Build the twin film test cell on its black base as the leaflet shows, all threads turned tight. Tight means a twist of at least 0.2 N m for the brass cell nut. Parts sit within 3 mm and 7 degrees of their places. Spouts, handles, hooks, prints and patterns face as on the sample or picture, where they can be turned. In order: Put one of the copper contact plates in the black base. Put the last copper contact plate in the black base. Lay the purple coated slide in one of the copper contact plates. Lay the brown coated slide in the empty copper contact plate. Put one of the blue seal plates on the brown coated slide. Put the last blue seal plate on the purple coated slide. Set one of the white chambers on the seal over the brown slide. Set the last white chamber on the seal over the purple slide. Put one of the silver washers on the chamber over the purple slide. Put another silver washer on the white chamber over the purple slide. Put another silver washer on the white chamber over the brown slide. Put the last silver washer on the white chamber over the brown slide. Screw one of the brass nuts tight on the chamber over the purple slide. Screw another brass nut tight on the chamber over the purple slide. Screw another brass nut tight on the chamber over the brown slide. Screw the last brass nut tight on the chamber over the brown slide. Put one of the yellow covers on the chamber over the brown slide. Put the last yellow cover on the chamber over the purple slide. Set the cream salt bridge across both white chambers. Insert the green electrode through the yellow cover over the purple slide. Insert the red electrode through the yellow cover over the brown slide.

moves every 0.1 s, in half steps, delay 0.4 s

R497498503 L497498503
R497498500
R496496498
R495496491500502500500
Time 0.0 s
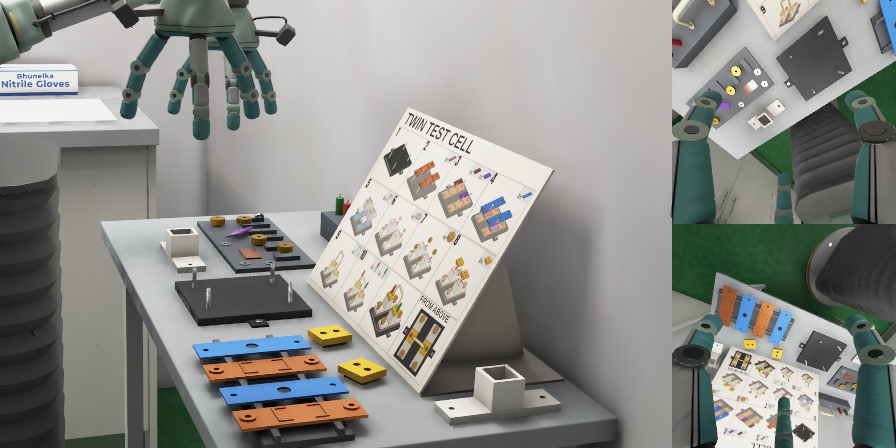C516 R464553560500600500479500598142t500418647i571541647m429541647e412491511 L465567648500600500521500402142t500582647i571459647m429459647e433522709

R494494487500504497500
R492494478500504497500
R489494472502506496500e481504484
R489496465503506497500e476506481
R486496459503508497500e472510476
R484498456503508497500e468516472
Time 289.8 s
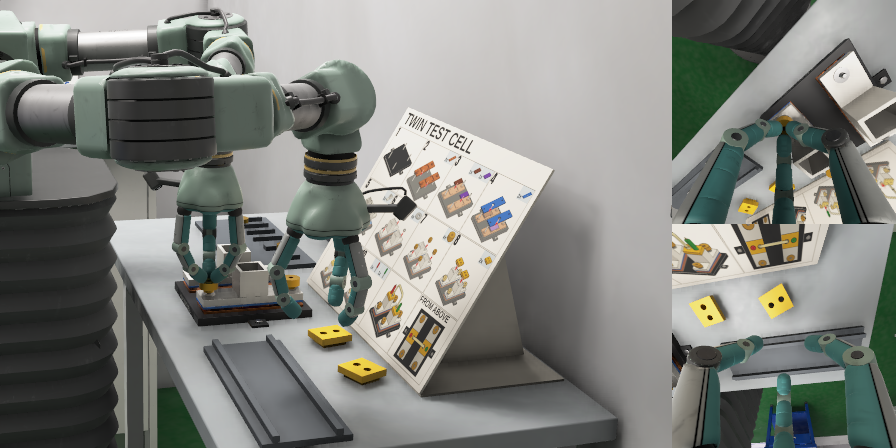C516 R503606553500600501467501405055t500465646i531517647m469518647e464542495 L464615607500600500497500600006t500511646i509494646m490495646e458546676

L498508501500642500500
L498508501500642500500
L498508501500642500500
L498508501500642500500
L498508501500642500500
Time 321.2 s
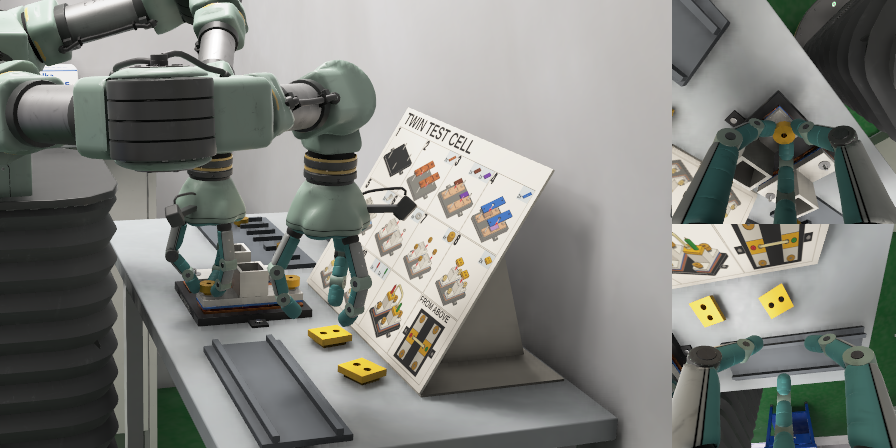C516 R503606553500600501467500405055t500465646i531517647m469518647e463542495 L464619607500600500401500489018t500517646i513490646m484495646e454525667

Lt499475485i474527474m537506476
hold
hold
L499496498499500498500t499485492i480515487m523508487
L499496498499498498500t500497499i496503498m504501498
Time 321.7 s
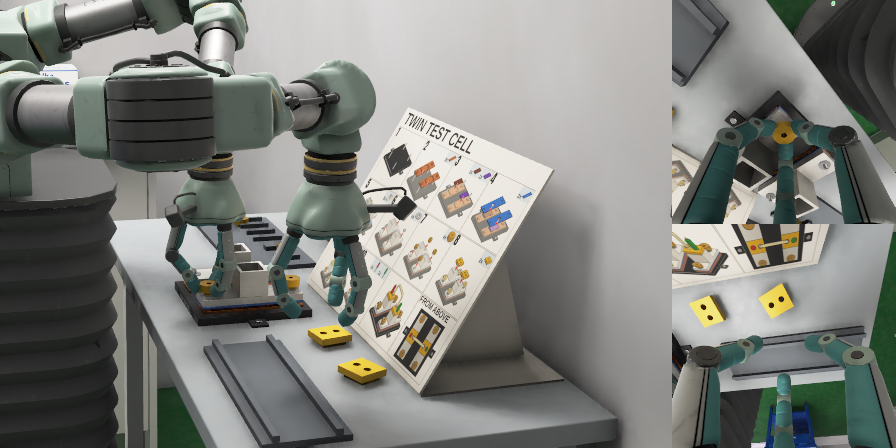C516 R503606553500600501467501405055t500465646i531517647m469518647e463542495 L464619607500600500401500489018t500517646i514490646m485494646e454525667

L499496498499496498500t500501500i500499500m499500500
L499496498500494500500t500502500i502499500m498499500
L499498498500492500500t500503500i503499500m498498500
L497498500500490500500t500504499i505498499m496496499
L497498500500472500500t500505500i504498500m497495500
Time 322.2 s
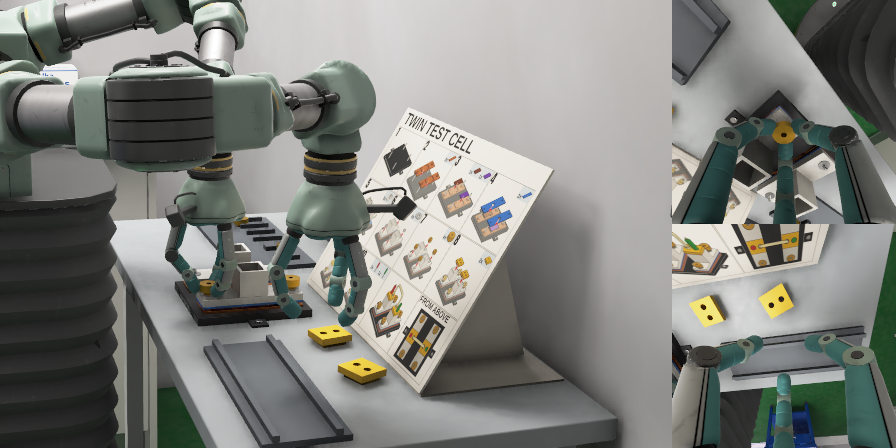C516 R503606553500600501467501405055t500465646i531517647m469518647e463542495 L464619607500600500401500488020t500518647i515490647m484493647e454525667

L497498503500454500500t500503500i503499500m497496500
L497498503500440500500t500501500m499498500
L497498503500442500500t500496500i497503500m504502500
L496498501500460500500t500495500i496503500
Li496503500
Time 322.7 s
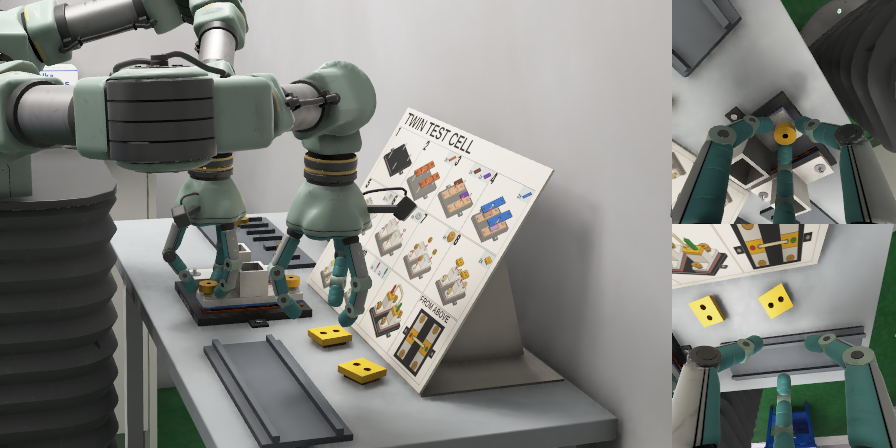C516 R503607553500600501467501405055t500465646i531517647m469518647e463542495 L464619607500600500403500475031t500524646i519487646m480489646e454525667

L498498501500498500500t500495500i496503500m504502500
Lt500495500i496503500m504502500
L497496503500504500500t500499500i499501500m501501500
L497498503499504498500t500490495i487507493m513507493
L497498503499510498500t500481489i476514483m525514483
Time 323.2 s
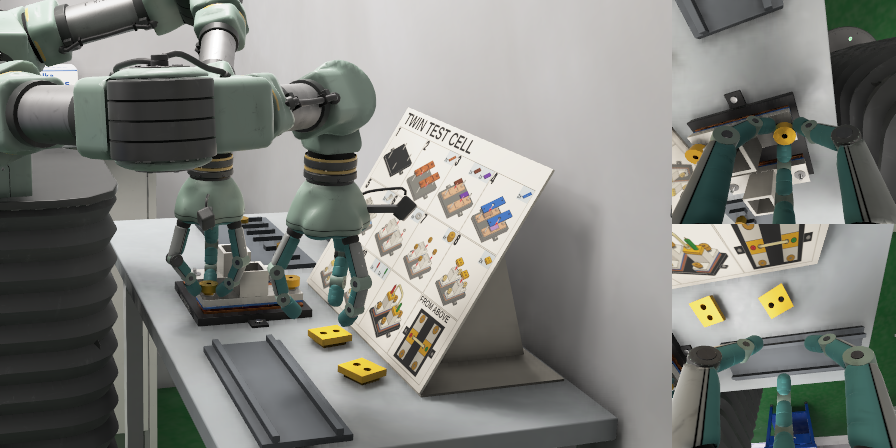C516 R503606553500600501467501405055t500465646i531517647m469518647e464542495 L464619607500600500416500446024t500520647i517490647m482490647e454525667

L498498501500514500500t500474484i468518475m532518475
L497496503500518500500i470517476m531517476
L497496503500518500500t500476486i471516478m531517477
L497496503500520500500
L497496503500518500500
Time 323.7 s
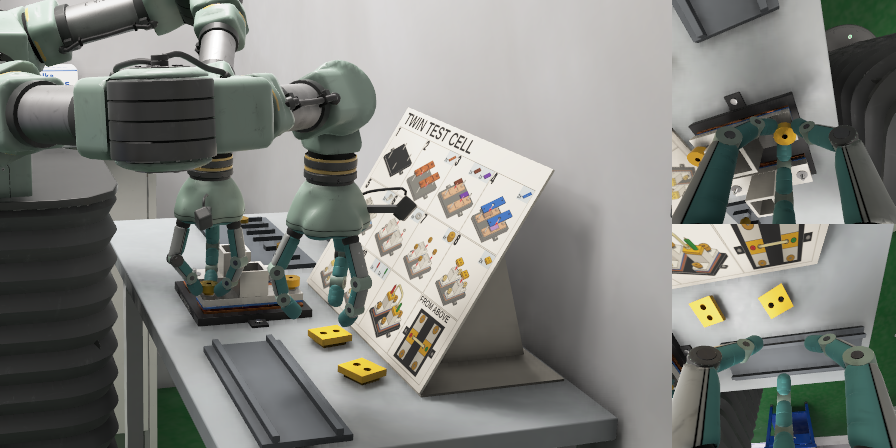C516 R503607553500600501467501405055t500465646i531517647m469518647e464542495 L464619607500600500413500450019t500517646i514492646m484491646e454525667

L498496504502516499500
L498496504502514499500
L498496504500512500500
L498496504500510500500
L497496505500510500500i474517480m533514477
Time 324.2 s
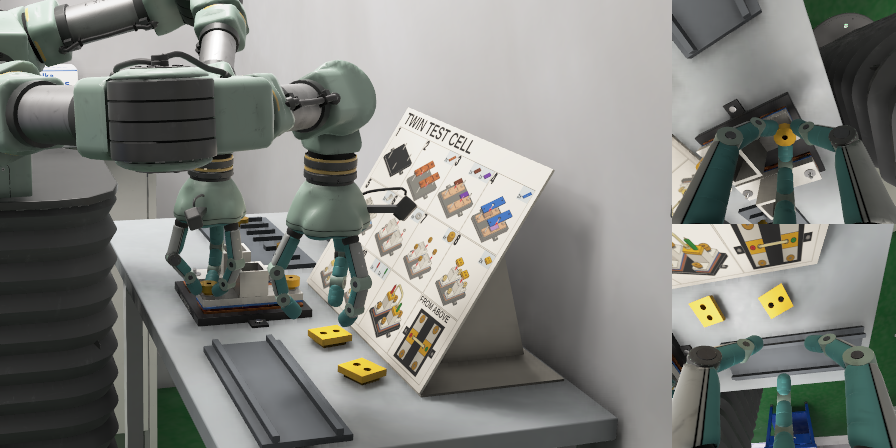C516 R503606553500600501467501405055t500465646i531517647m469518647e464542495 L464619606500600500407500462018t500517646i513492645m483493646e454525667

L497496505500510500500
L497496505500510500500i475518480m534513477
L497496505500510500500
L497496505499510498500
L497496505499512498500
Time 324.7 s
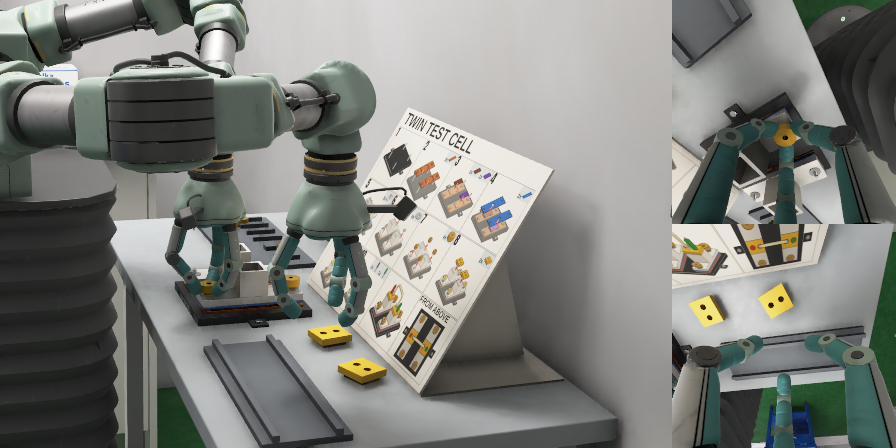C516 R503606553500600501467501405055t500465646i531517647m469518647e464542495 L464619606500600500404500470018t500517646i512491645m482493646e454525667

L498496504502512499500m535512476
L498496504502512499500
L498496504500510500500
L498496504500510500500
L500496506500510500500
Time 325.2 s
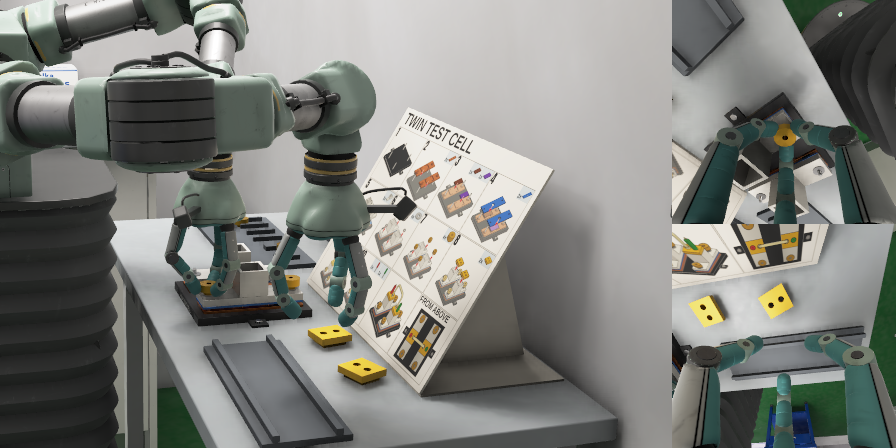C516 R503606553500600501467501405055t500465646i531517647m469518647e464542495 L464619606500600499403500478018t500517646i512491645m482493646e454525667

L500496506500512500500
hold
L500496506500506500500t499477486i476519480m536511476
L500496506502504499500
L498496504502504499500
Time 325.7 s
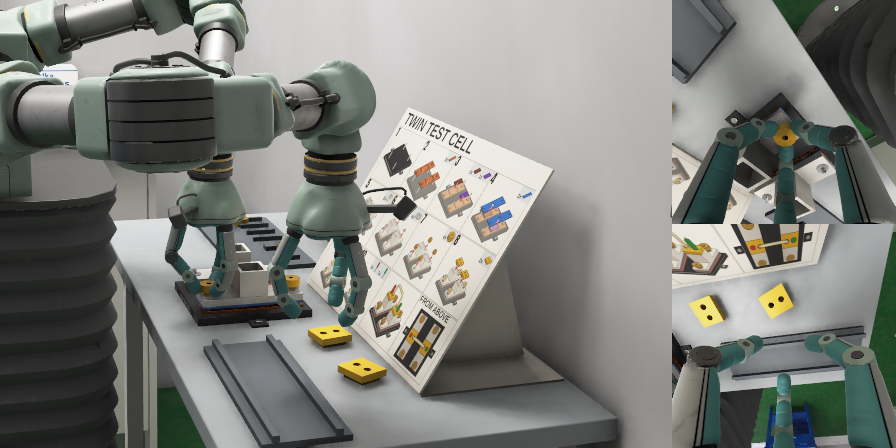C516 R503606553500600501467501405055t500465646i531517647m469518647e464542495 L464619606500600500401500486018t500517646i512491645m482493646e454525667

hold
L498496504499504498500t499477486i474516481
hold
L500496506500504500500
hold
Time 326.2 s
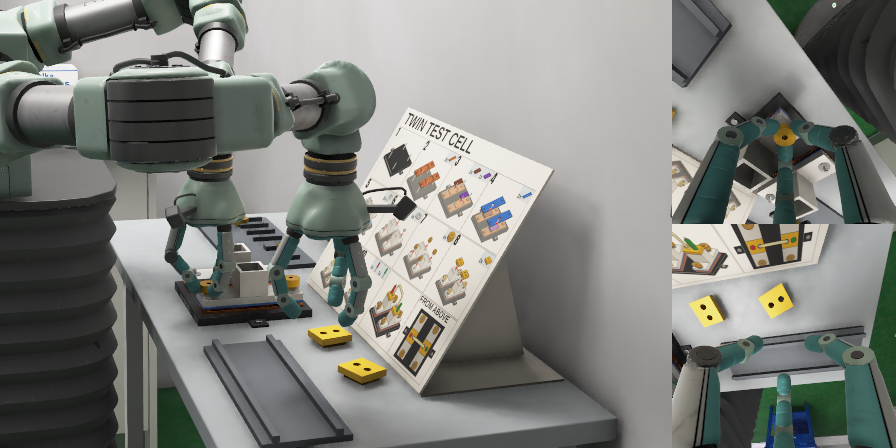C516 R503606553500600501467501405055t500465646i531517647m469518647e464542495 L464619606500600500401500488017t500517645i513494645m483492646e454525667

Lt499477486i474515480
Lt499477486
L497498503500500500500t499477486
Lt499477486m536512475
Lt499477486
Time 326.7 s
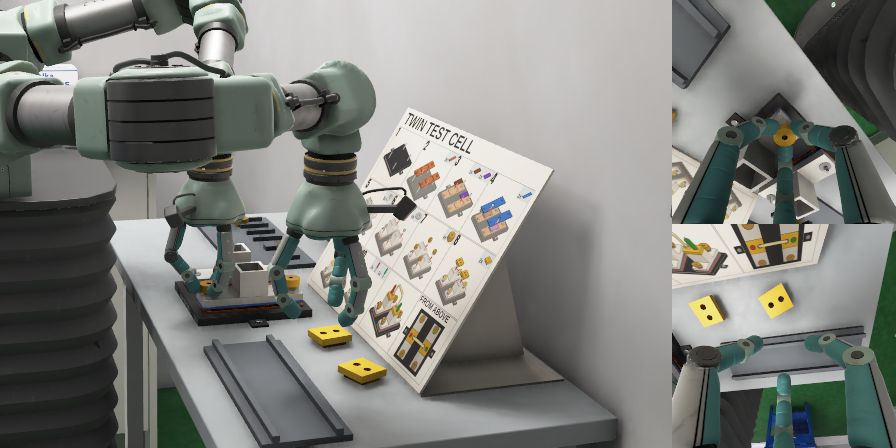C516 R503606553500600501467501405055t500465646i531517647m469518647e464542495 L464619606500600500401500490017t500517645i513493645m483492646e454525667

Lt499477487i473515481
L498498501500500500500t499478487
Lt498478487
Lt498478487m536512475
Lt498478487
L498498501500500500500t498478487
Lt498478487
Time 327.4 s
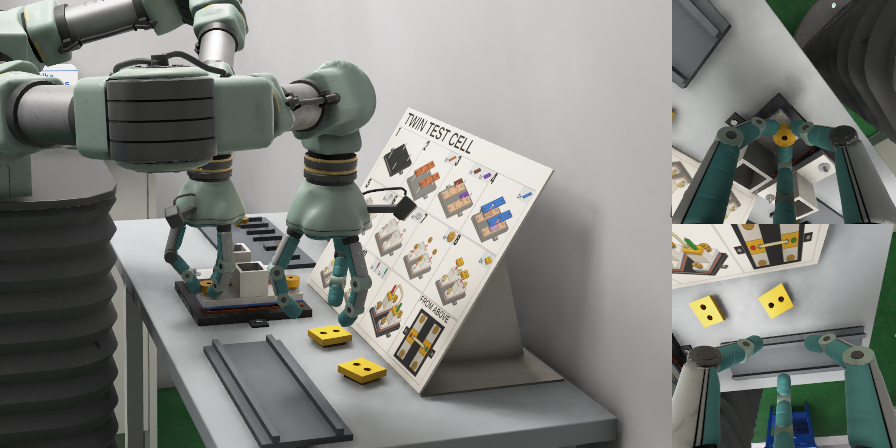C516 R503606553500600501467501405055t500465646i531517647m469518647e464542495 L464620606500600500401500488017t500516645i513493645m483492646e454525667

Lt498478487i474514481
Lt498478487
Lt498478487
Lt499487494i484508491m521509488
Lt500499499i498501499m502501499
Lt500501500i501499500m499499500
L497498503t500502500i502499500m499498500
Lt500503500i503499500m499498500
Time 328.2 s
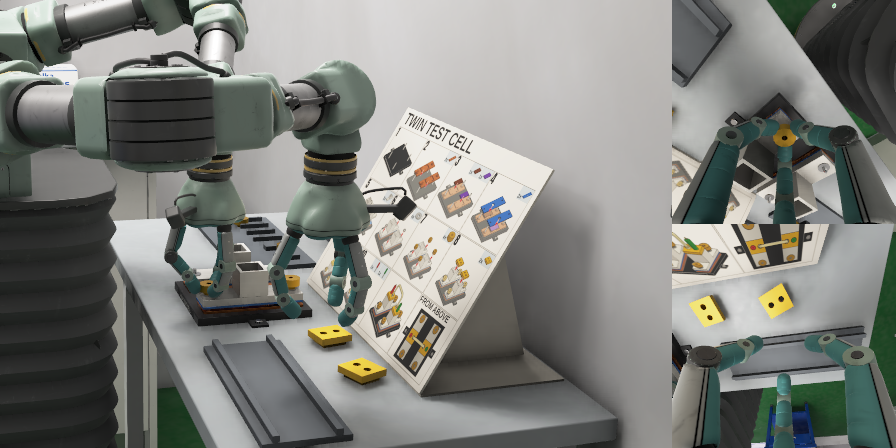C516 R503606553500600501467501405055t500465646i531517647m469518647e464542495 L464620606500600500401500487017t500516645i513493645m483492646e454525666

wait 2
Li503498500
L496494501t500501501i503498501m500499500
L497486503499504498500t500502501i503498501
L498476504i502498501m500499500
L498468504
L500466503500502500500
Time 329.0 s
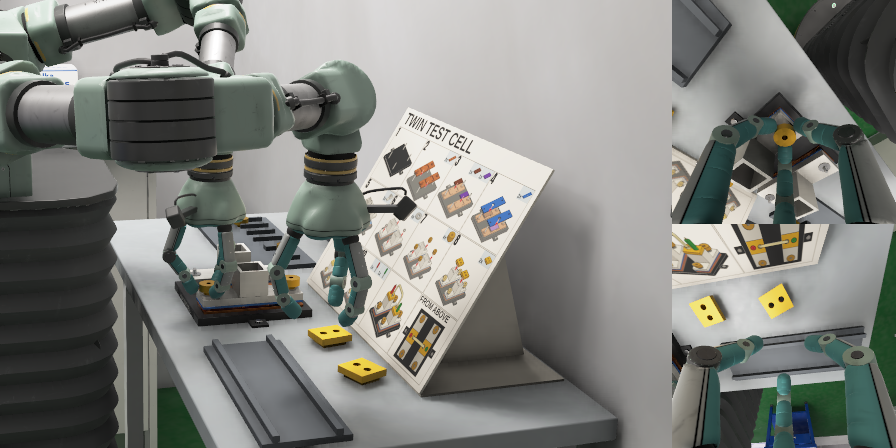C516 R503606553500600501467500405055t500465646i531517647m469518647e464542495 L464620606499600500401499488026t500521646i517491645m480490647e454525667

L498468501
L497474500
hold
hold
hold
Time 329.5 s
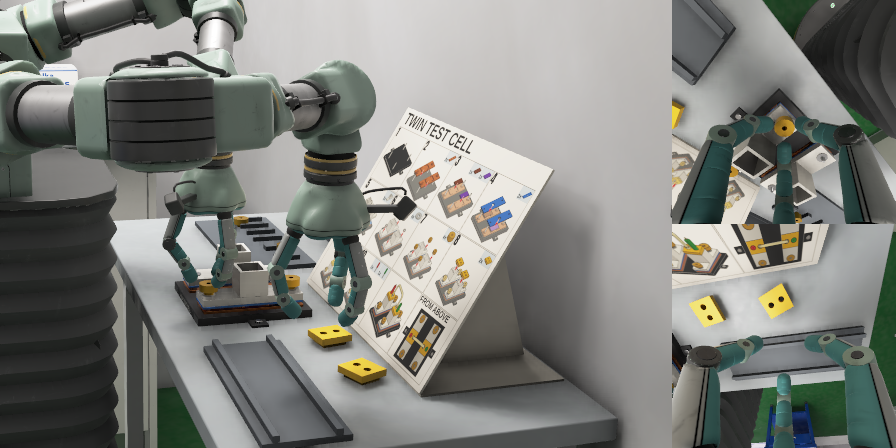C516 R503606553500600501467501405055t500465646i531517647m469518647e464542495 L464615607500600500401500490030t500523647i520489646m480489647e453522668

Re503492500 L498478504500498500500
L498460513500496500500
L498444538500488500500
L497452571500478500500
L499468601500468500500
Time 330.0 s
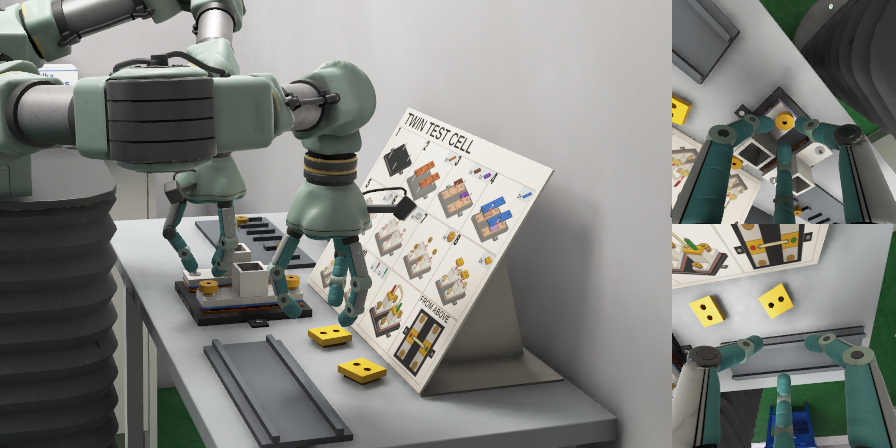C516 R503607553500600501467501405055t500465646i531517647m469518647e463542495 L464612607500600500400500490030t500523647i520489646m480489647e452520668

L500492621500462500500
L499510629500460500500
L499514629502460499500
L498514628502460499500
L499514629500458500500
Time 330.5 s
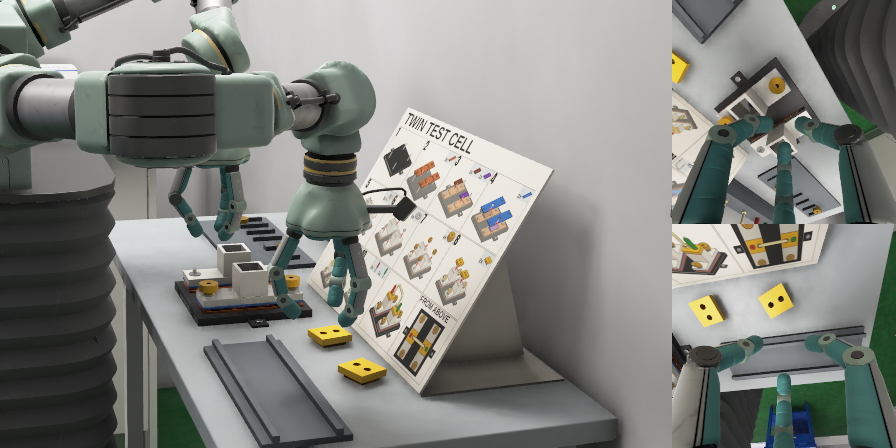C516 R503607553500600501467501405055t500465646i531517647m469518647e464541495 L464602620500600500403500475030t500523647i520489647m480489647e448512679

L499514629500458500500
L499514629501458502500
L499514629503460500500
L501514631502458499500e439512576
L499514629500458500500e437518574
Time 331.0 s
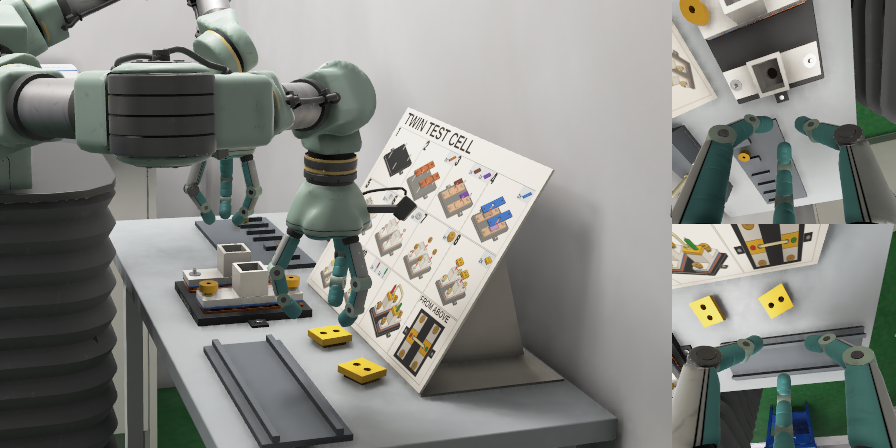C516 R503607553500600501467501405055t500465646i531517647m469518647e464541495 L465606651500600499417500445030t500523647i520489647m480489647e439513705

L499512629500458500500e436536576
L499512629501460502500e437544574
L499516629502460499500e438554569
L500514623502460499500e441548558
L498514615502464499500e446548548
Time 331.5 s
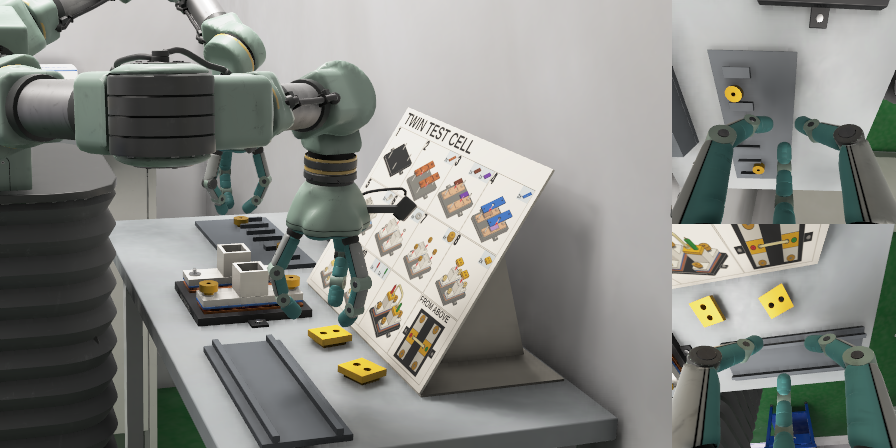C516 R503607553500600501467501405055t500465646i531517647m469518647e463542495 L466610681500600500440500420030t500523647i520489647m480489647e425517725

L498508591501472502500e460536534
L499506564501480502500
L500502534
L498500513502496499500
L498496501
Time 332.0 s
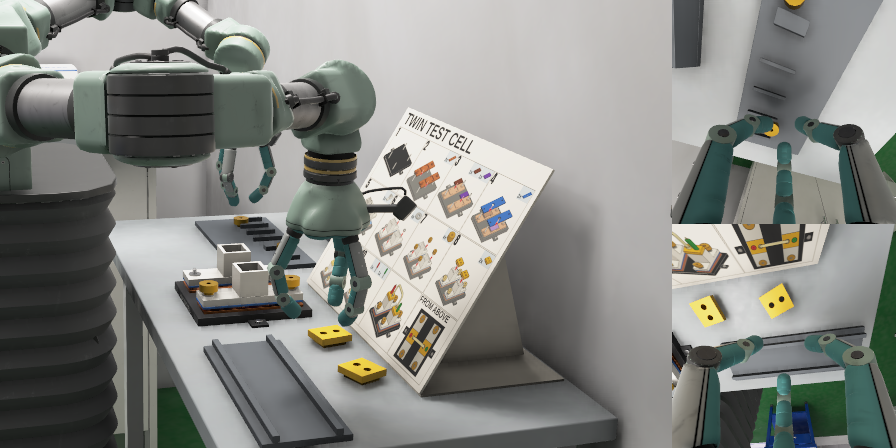C516 R503606553500600501467501405055t500465646i531517647m469518647e463542494 L466613709500600500468500405030t500523647i520489647m480489647e410528741

hold
hold
hold
hold
L499498498
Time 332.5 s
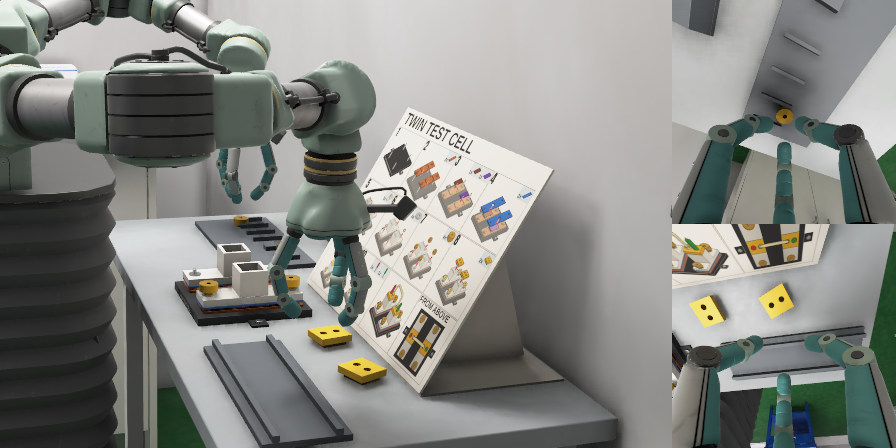C516 R503606553500600501467500405055t500465646i531517647m469518647e463541495 L466614716500600500474500403030t500523647i520489647m480489647e406531744

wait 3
L499504498496498508500
L500510500494494518500
L501516502490490532500
L501520502488488539500
L502518499489490536500
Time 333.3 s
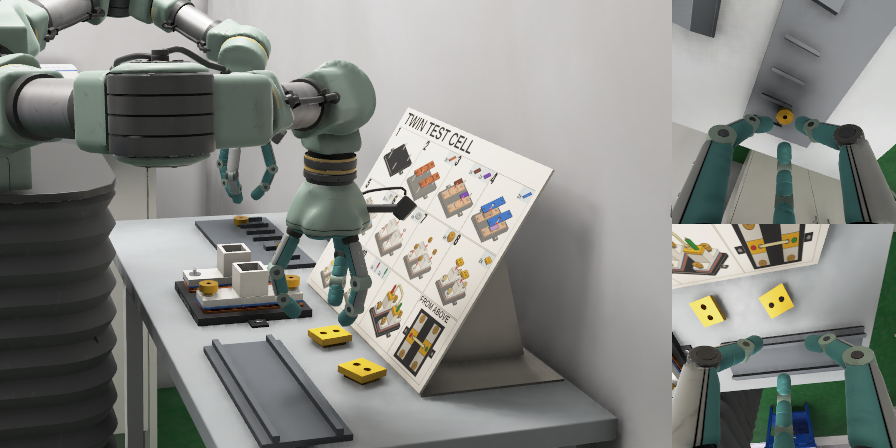C516 R503606553500600500467500405055t500465646i531517647m469518647e463541495 L466614715499600500474500403030t500523647i520489647m480489647e407531744

L502516499489492528500
L500516500
L496520501
L496522501
L496522501500500500500
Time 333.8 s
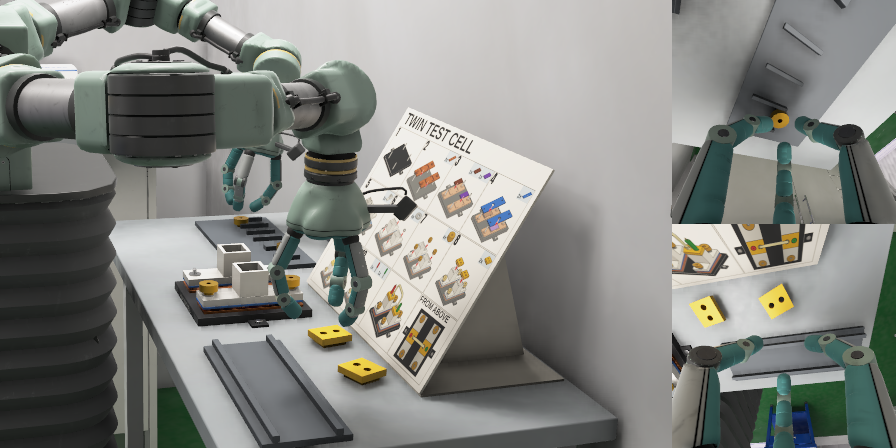C516 R503607553500600500467500405055t500465646i531517647m469518647e464541495 L467618715475596492483487402030t500523647i520489647m480489647e417533739

L493514498
L488506495
L482500494
L483496496
L489486499
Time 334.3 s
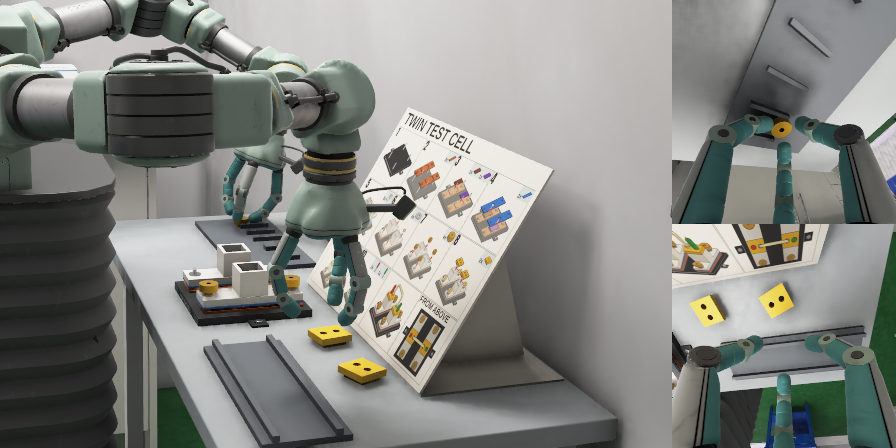C516 R503606553500600501467501405055t500465646i531517647m469518647e463541494 L466624715471595489485484402030t500523647i520489647m480489647e421538737

L496474501
L498458501503500495500
L497446500504502486500
L496454498509502474500
L494472500513504463500
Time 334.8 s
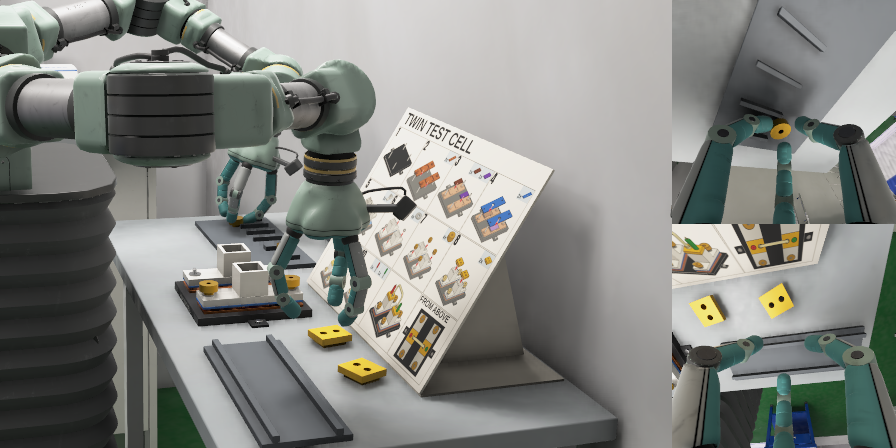C516 R503606553500600500467500405055t500465646i531517647m469518647e463541494 L464622714471595489485484402030t500523647i520488647m480489647e418537738

L494488500514502461500
L494492500510502468500
L496494498506500482500
L499496498
L500498500500500497500
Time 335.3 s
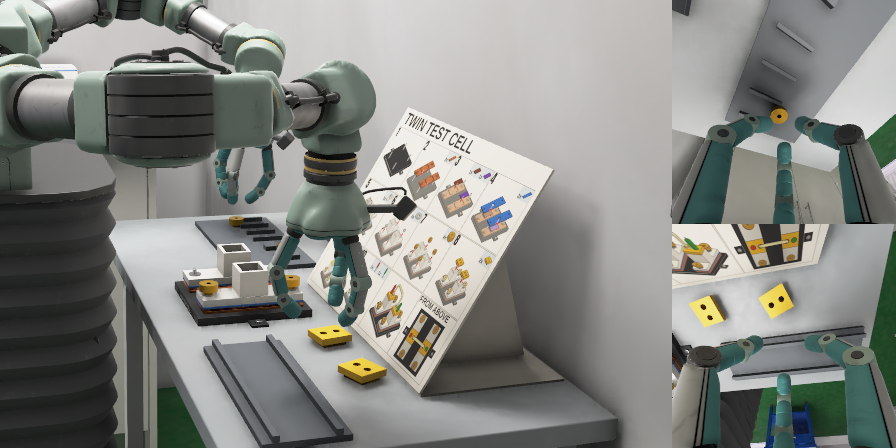C516 R503606553500600501467501405055t500465646i531517647m469518647e463541494 L464615715489599496481494402030t500523647i520488647m480489647e411531742

hold
hold
hold
hold
L497516500500496500500
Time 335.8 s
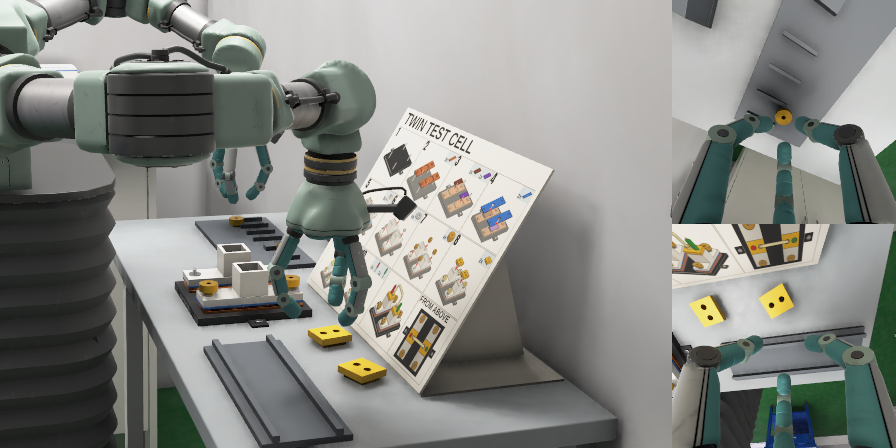C516 R503606553500600500467500405055t500465646i531517647m469518647e464541495 L464614715500600500481500402030t500523647i520488647m480489647e405531745

L496532501501494502500
L496546501
L497548500
L497540500500498500500
L497528500
L497512500
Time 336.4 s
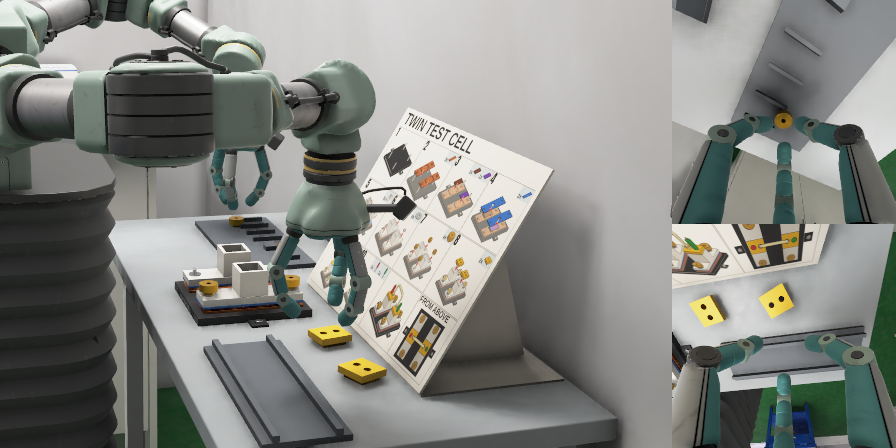C516 R503606553500600501467501405055t500465646i531517647m469518647e463541495 L464618715500600500483500401030t500523647i520488647m480489647e405532745

hold
L497498500
Lt500496500i496502500m504502500
Lt500495500i496503500m505502500
Lt500495500i496503500m505502500
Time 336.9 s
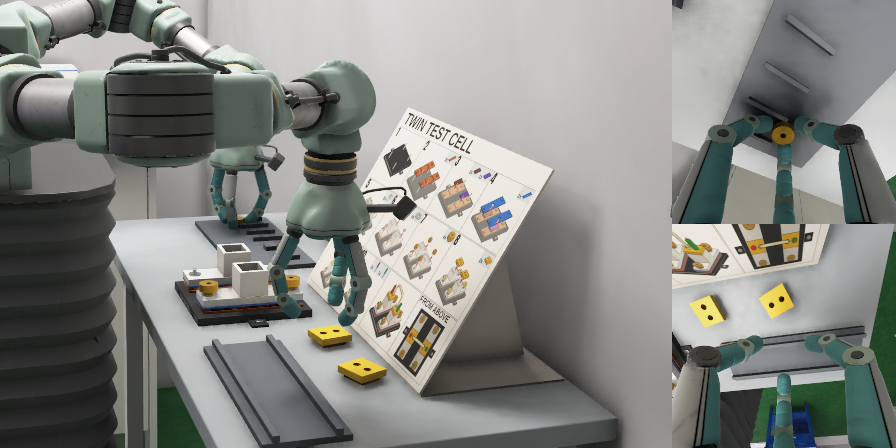C516 R503606553500600500467500405055t500465646i531517647m469518647e463541495 L464625715499600500484500401030t500523647i520488647m480489647e407537745

Lt500495500i495503500m505503500
Lt500498499i497502499m503502499
Lt500493497i491505495m509505495
Lt500489494i485508491m515509491
Lt500487493i483509490m517509490
Lm516508491
Lt500488494
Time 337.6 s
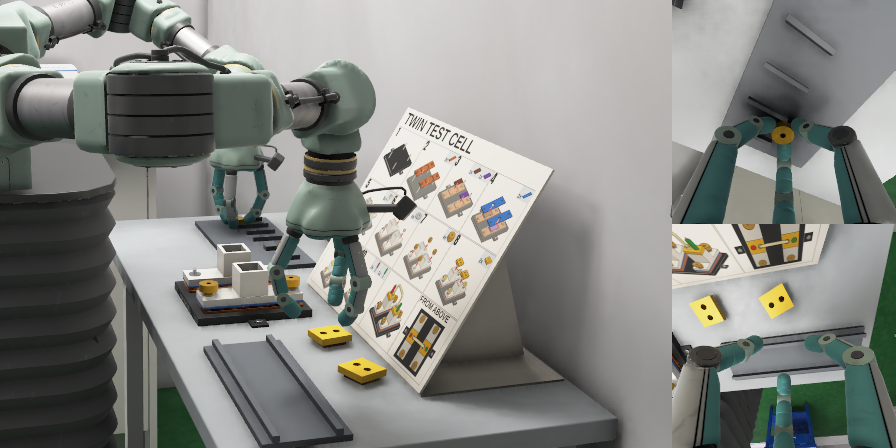C516 R503606553500600500467500405055t500465646i531517647m469518647e463541495 L464625715499600500484500401022t500518647i517490648m484491648e407537745

Lt500489495i484510491
hold
hold
L497480500
L499462496499498498500
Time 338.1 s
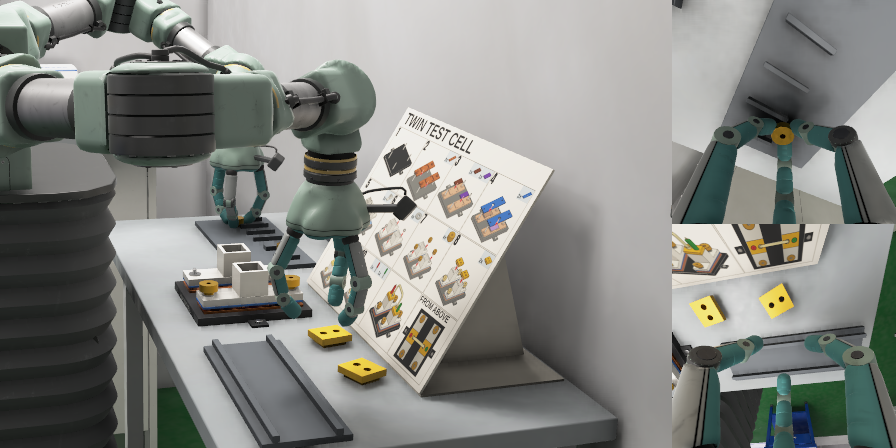C516 R503606553500600500467500405055t500465646i531517647m469518647e463541495 L464626715499600500484500401019t500517646i516490646m484492646e407537745

L503444476499482498500
L510440450500462500500
L518450422501440502500m517507491e548472467
L524468401501426502500e566482457
L527478393500418500500e572490452
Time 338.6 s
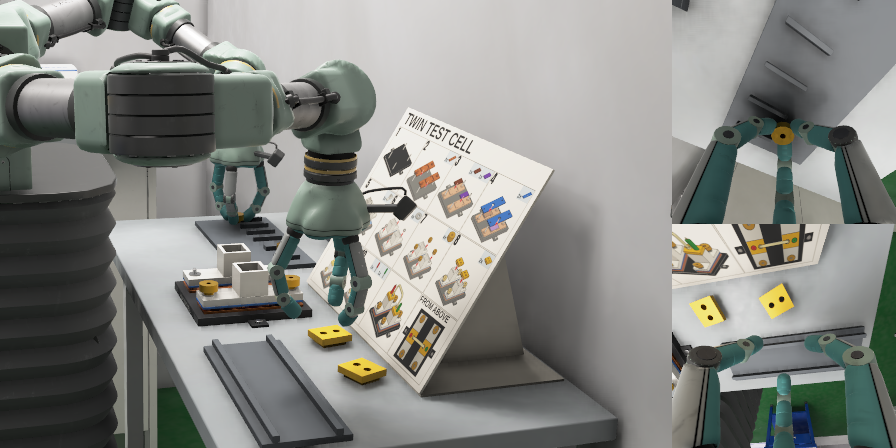C516 R503606553500600500467500405055t500465646i531517647m469518647e463541495 L464623714500600500484500401019t500517646i516491646m485492646e407536745

L527482390500414500500
L525482390500414500500
L525484390499414498500
L526482391499414498500
L526484391499414498500
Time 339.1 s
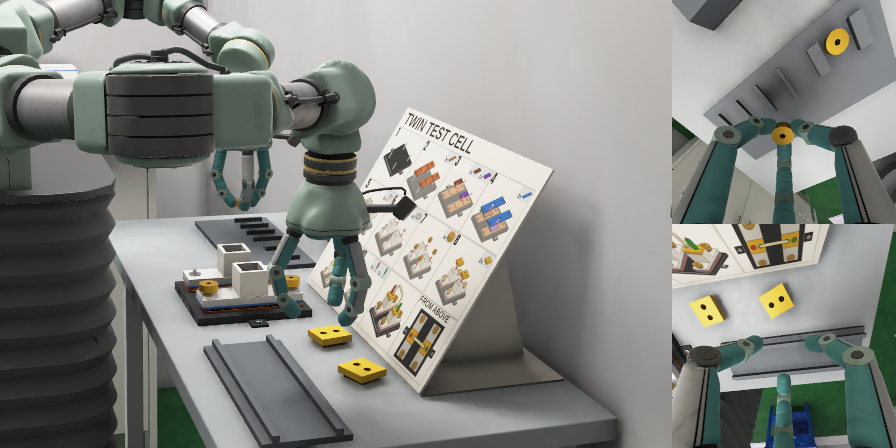C516 R503607553500600500467500405055t500465646i531517647m469518647e463542495 L469613697499600500530501405019t500517646i516491646m485492646e417530738

L526482391500414500500
L526482391500414500500
L526482391500414500500
L524484393499414498500
L522494400499420498500i484510491m517506491
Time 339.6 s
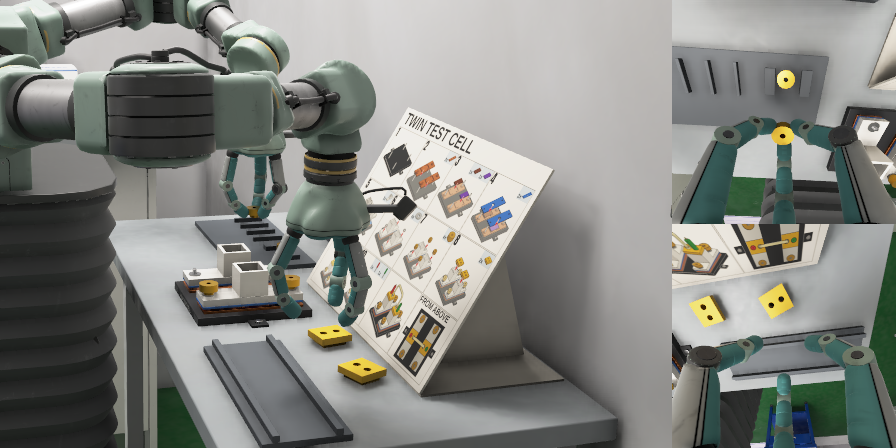C516 R503606553500600500467500405055t500465646i531517647m469518647e463542494 L475610671500600500584500446019t500517646i516491646m485492646e433531724

L520508412499430498500
L513522441500452500500
L504530471500474500500
L499522493
L498510501499498498500
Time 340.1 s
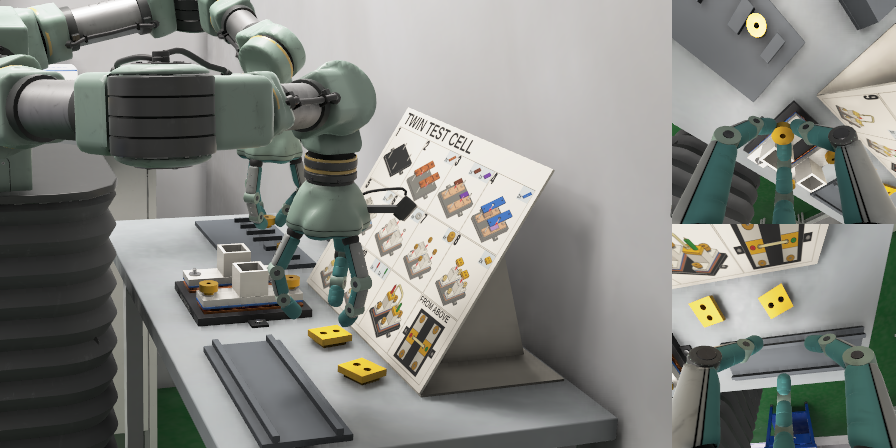C516 R503607553500600501467501405055t500465646i531517647m469518647e463542495 L482607645500600500599500511019t500517646i516491646m485492646e447533705

L497500503
hold
hold
hold
L497500500
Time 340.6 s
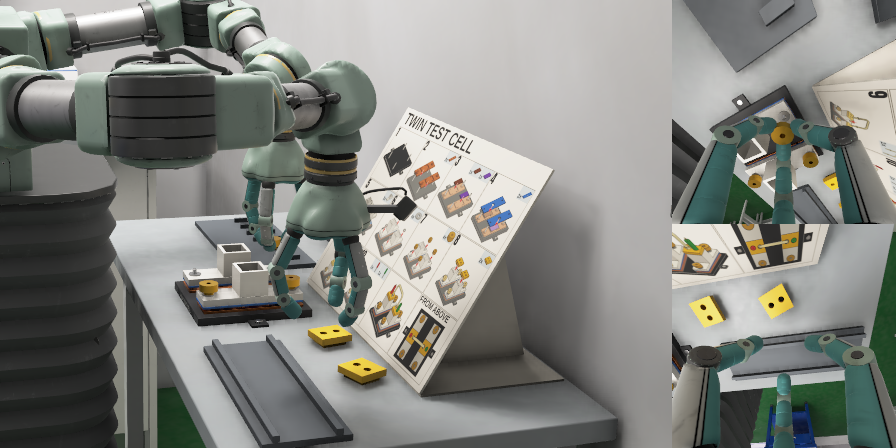C516 R503606553500600500467500405055t500465646i531517647m469518647e464541495 L484612637500600500594500533019t500517646i516491646m485491646e451538698

L498506501501500502500
L498510501
L498510501503500500500m515507492
L499508498503500500500
L499508498
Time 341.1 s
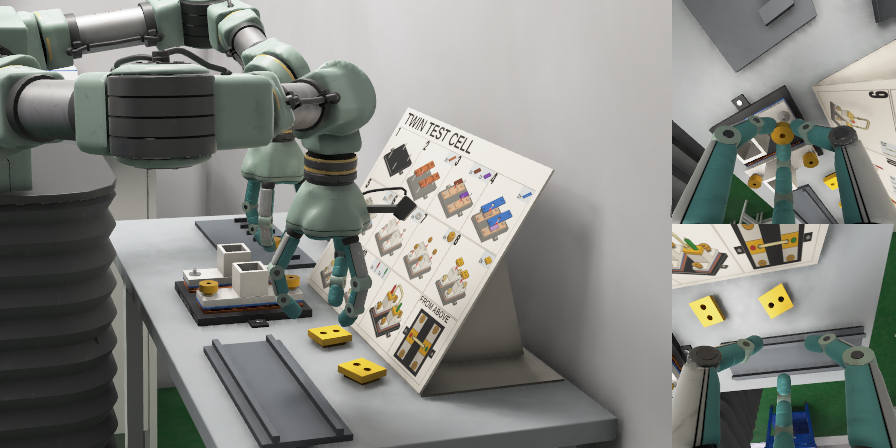C516 R503606553500600501467501405055t500465646i531517647m469518647e464541495 L484612637500600500594500533019t500517646i516491646m485491646e451538698

L498510501501500502500
L498510501
L498510501
L498510501
L497510503i483509490
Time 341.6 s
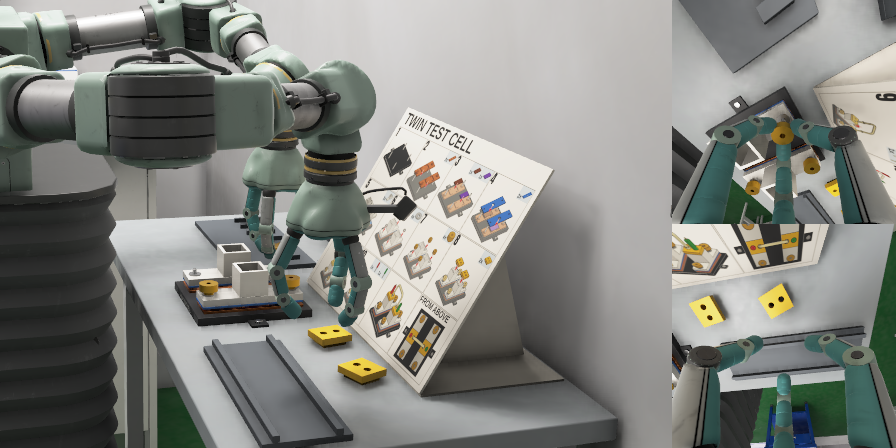C516 R503606553500600501467501405055t500465646i531517647m469518647e464541495 L484615637499600501594501533019t500517646i516491646m485491646e452539697

L496508501
hold
hold
L497498500
hold
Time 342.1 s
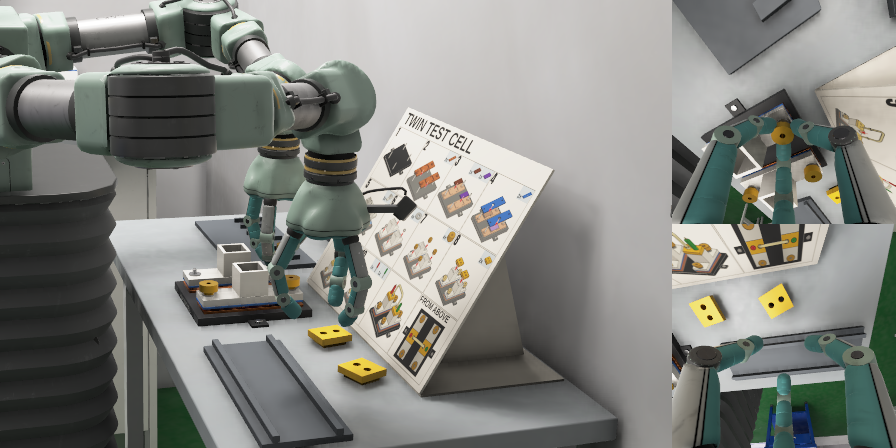C516 R503606553500600501467501405055t500465646i531517647m469518647e464541495 L484618637498600502594501533019t500517646i516491646m485491646e452541696

hold
Lt500494498i491505496m508504497
Lt500499500i499500500m500500501
Lt500502500i501499500m499499500
Lt500503500i502499500m498499500
Lt500503499i502498499m497498499
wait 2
Lt500501500i501500500m498499500
Lt500502501
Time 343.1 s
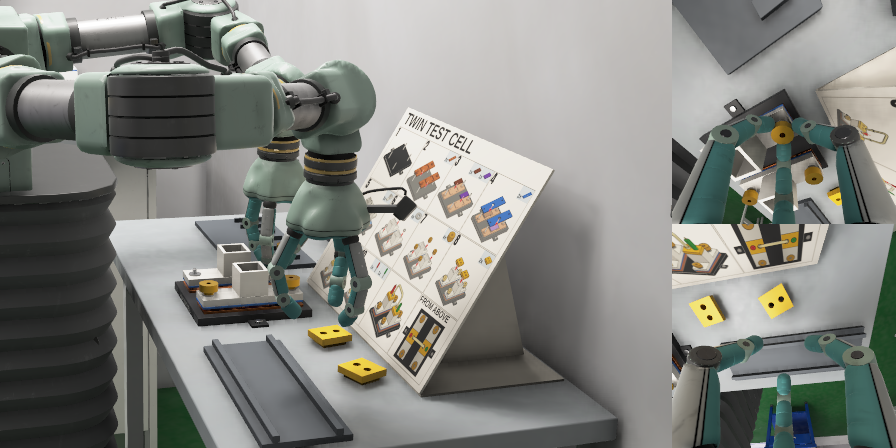C516 R503607553500600501467501405055t500465646i531517647m469518647e464542495 L484618637498600502594501533024t500520646i519490647m484490646e452541696

Li500500501m498499501
hold
hold
Lt500501500
hold
hold
hold
L497498503
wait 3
L495482504499500498500
L494468505497500497500t500496500i496502500m504502500
L494466505t500488500i489506500m510506500
L495478504497492497500m510506500
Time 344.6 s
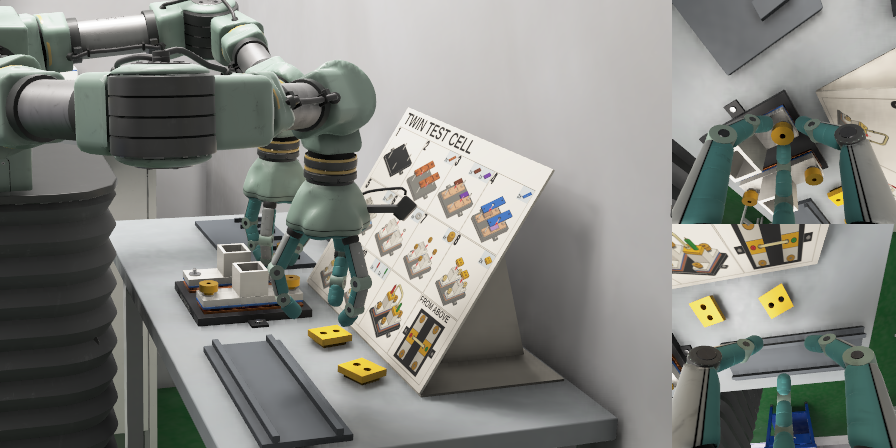C516 R503606553500600501467501405055t500465646i531517647m469518647e464541495 L484619637498600502594501533031t500524646i520489647m480488647e452541696

L496488501499452498500t500494498i491505496m509505496
L498494501500404500500t500498500i497502499m503502499
L497498500500374500500t500494498i492505496m508505496
L498498501500364500500t500486494i484509491m516509491
L496498501500362500500t500499500i499500500m501500500
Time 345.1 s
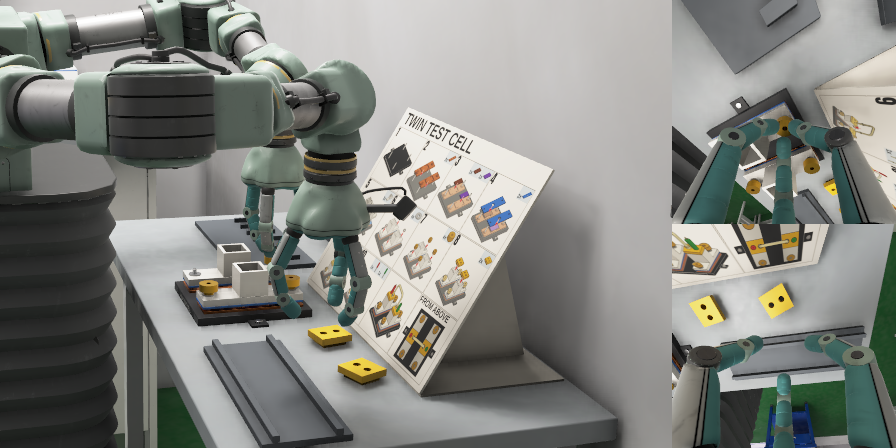C516 R503606553500600501467501405055t500465646i531517647m469518647e464541495 L484614638500600500593500536011t500513647i512493647m488493647e451539698

L497498503500360500500t500499500i498501500m501501500
L497498500500362500500t500503502i504497503m497498503
L497498500500370500500i503498502
L497498500500412500500
L498498501500458500500i501499500
